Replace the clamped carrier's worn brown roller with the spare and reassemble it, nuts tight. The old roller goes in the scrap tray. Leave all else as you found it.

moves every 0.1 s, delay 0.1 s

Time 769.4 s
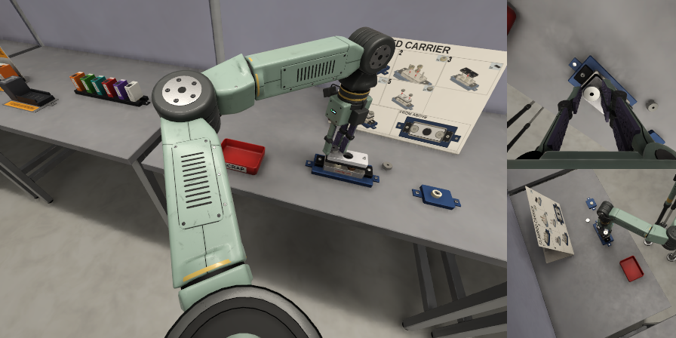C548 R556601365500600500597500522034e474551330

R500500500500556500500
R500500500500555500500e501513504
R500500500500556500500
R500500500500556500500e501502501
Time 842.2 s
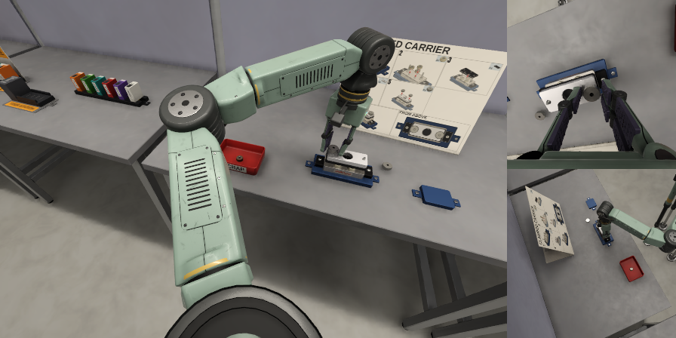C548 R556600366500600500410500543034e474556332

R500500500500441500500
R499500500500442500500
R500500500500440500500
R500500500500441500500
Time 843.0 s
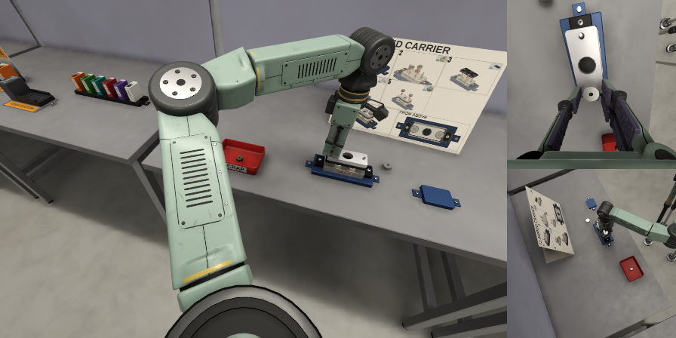C548 R556600365500600500473500404034e474545328

R500500500500441500500
R500501500500440500500e499503501
R500500500500441500500e499503501
R500500500500441500500
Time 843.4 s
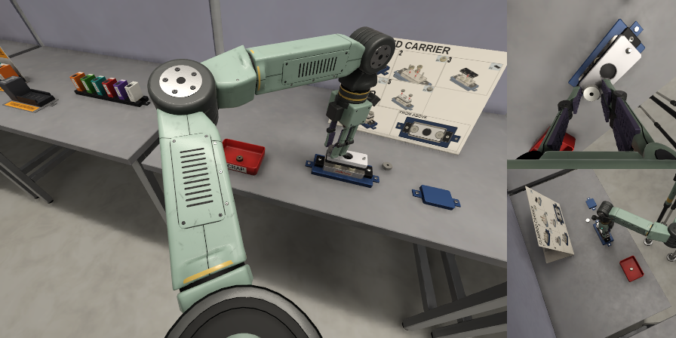C548 R556600365500600500556500417034e474546328

R500500500500440500500e500501500
R500500500500441500500
R500500500500442500500e499501500
R500500500500441500500e500504502
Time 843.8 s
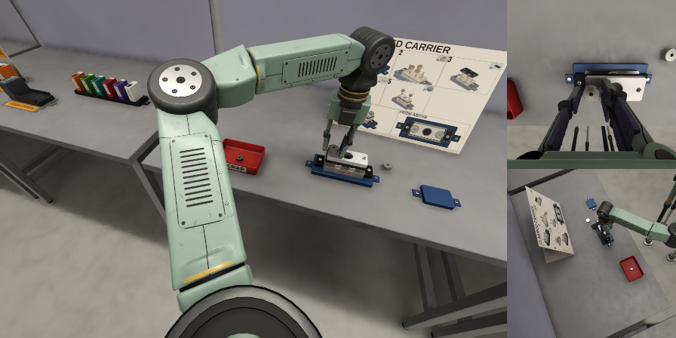C548 R556600366500600500599500490034e474545328

R500500500500441500500
R500500500500440500500e501498500
R500499500500440501500e502501501
R500500500500441500500
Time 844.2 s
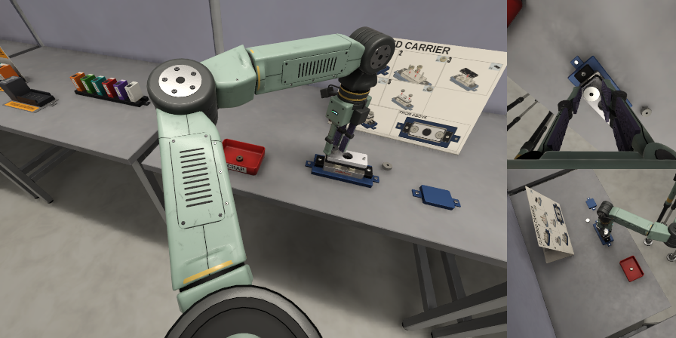C548 R556600366500600500573500569034e474545328

R500501500500440500500
R499500499500443500466e500499500
R500500500500460500500
R500501501500480500500
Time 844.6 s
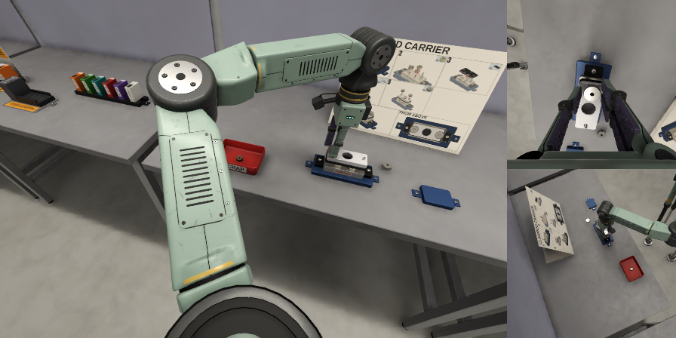C548 R556601365500600500505500600028e474544328

R500500500500493500500
hold
hold
R500499500500500500500
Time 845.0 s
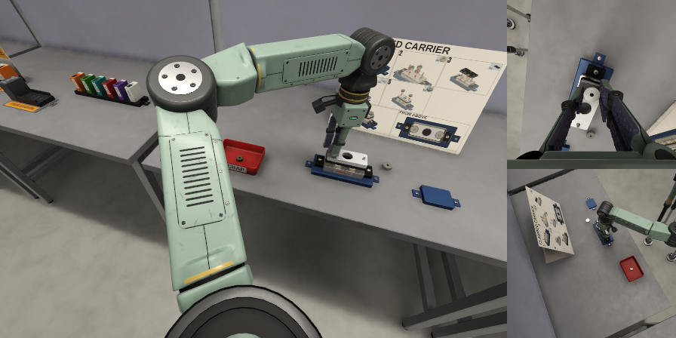C548 R556601365500600500499500600026e474543328

hold
hold
hold
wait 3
R500498500500516500500
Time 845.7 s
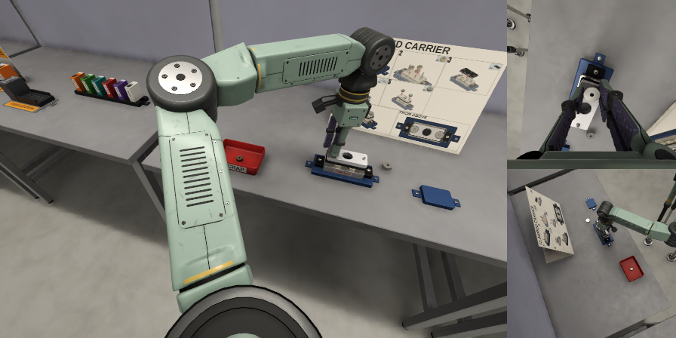C548 R556601365500600500499500600026e474543328

R500498500500532500500
R500498500500546500500e499514505
R500499500500554500500
R501499500500559500500
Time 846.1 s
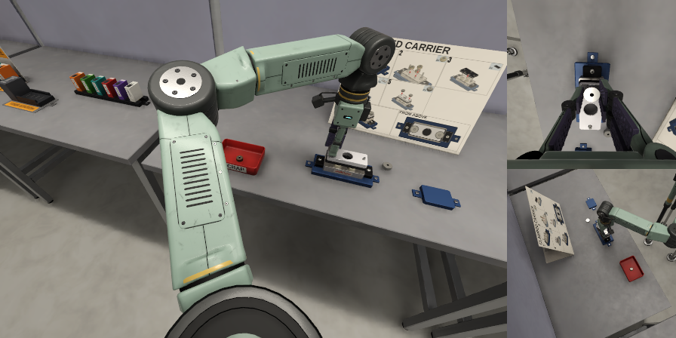C548 R556601365500600500548500588026e474548329

R501499500500558500500
R500499500500559500500
R500498500500560500500
R500498499500558500500
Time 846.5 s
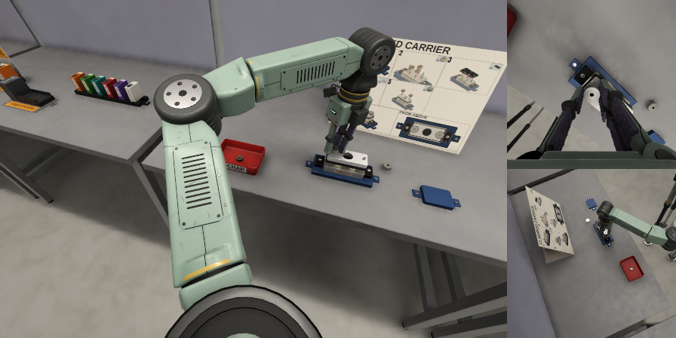C548 R556601366500600500598500521026e474553331

R500499499500559500500
R500499499499560500500
R500499499499560500500e501499500
R500499499500559500500
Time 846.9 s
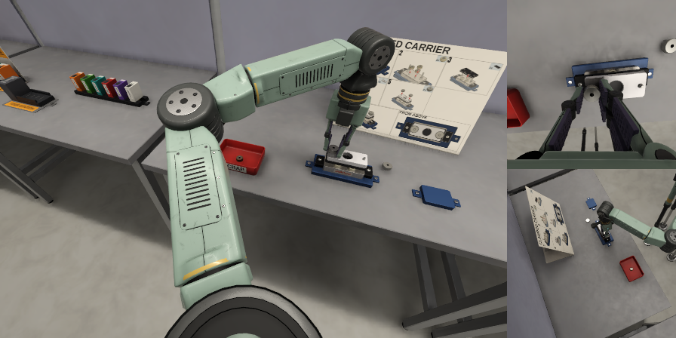C548 R556601366500600500580500440026e474556331

R500498499500559500500
R500498499500560500500
R500499499500559500500e500495499
R500499499500560501500
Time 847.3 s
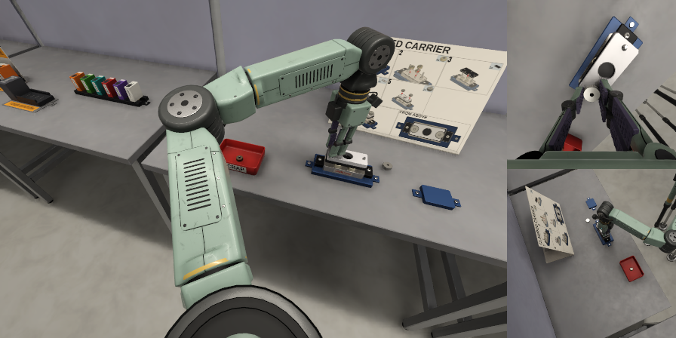C548 R556601365501600500506500400026e474556332

R499499499500559501500
R499498499500558500500e500500500
R499498500500559500500e499493498
R499499500500558500500
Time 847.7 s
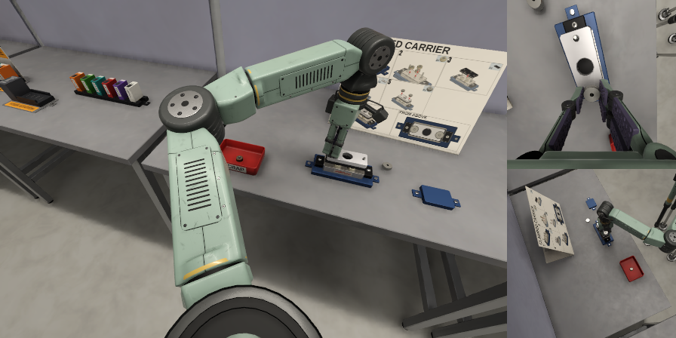C548 R556601365500600500427500431026e474556331

R499499500500559500500
R499499500500560500500e500497499
R499499500500558500500
R499499500500558500500e501499500
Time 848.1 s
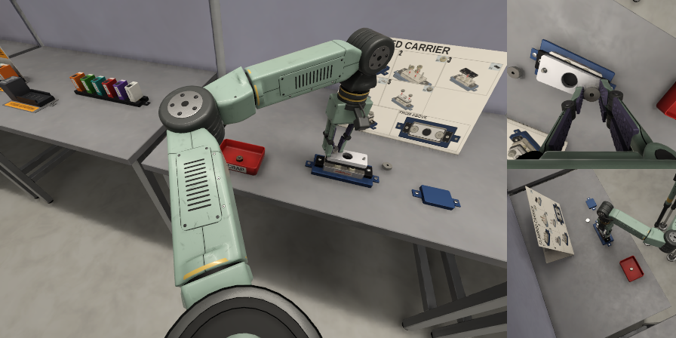C548 R556601365500600500401500511026e474556332

R500499500500556500500
R500499500500544500500
R500498500500528500510
R500498500500514500508
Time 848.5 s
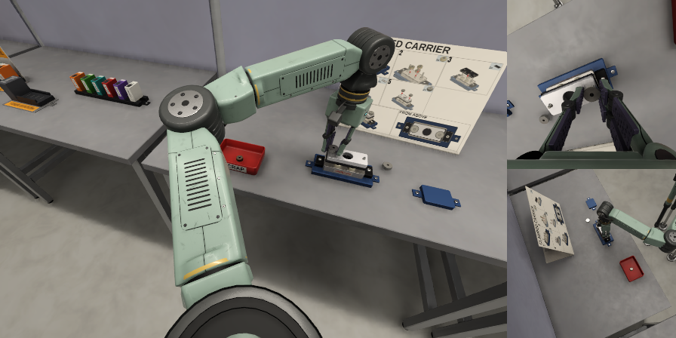C548 R556601365500600500432500573026e474557332

R500499500
hold
R500501500500497500500
R500500500500482500500
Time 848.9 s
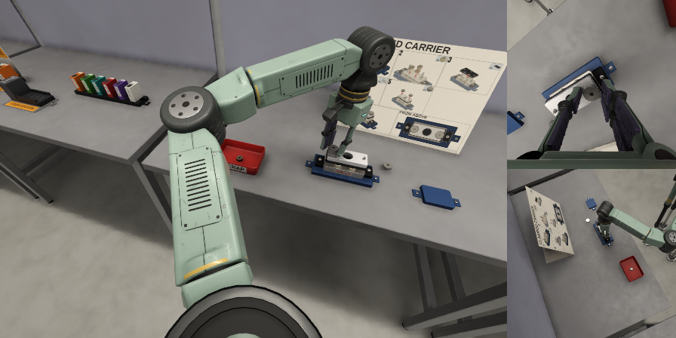C548 R556600365500600500437500578034e474557332

R500500500500464500500
R500500500500450500500
R500500500500443500500
R500500500500442500500
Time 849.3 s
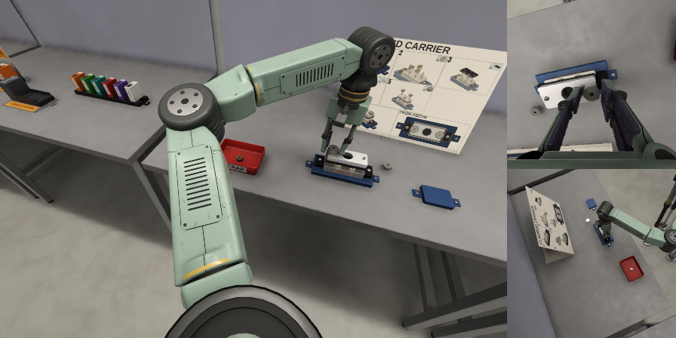C548 R556600365500600500406500533034e474554331

R500500500500440500500
R500500500500442500500
R499499500500442500500
R500499500500440500500
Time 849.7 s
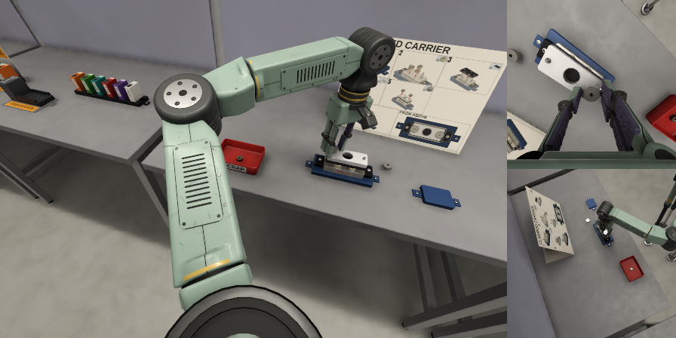C548 R556600365500600500414500450034e474549330

R500500500500440500500
R500500500500441500500
R500500500500441500500e499495498
R500500500500440500500e499501500
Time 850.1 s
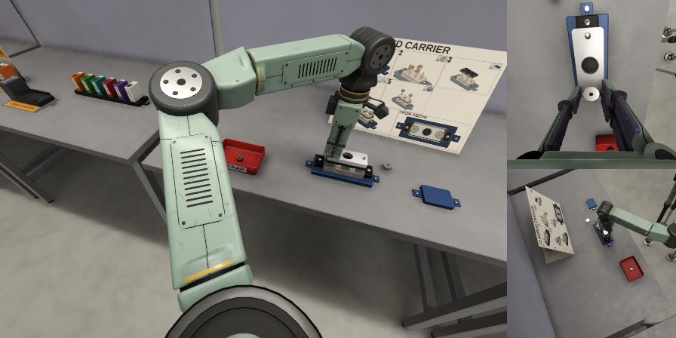C548 R556600365500600500483500401034e474545328

R500500500500441500500
R500500500500440500500e500502501
R500499500500440500500
R500501500500441500500e500501500
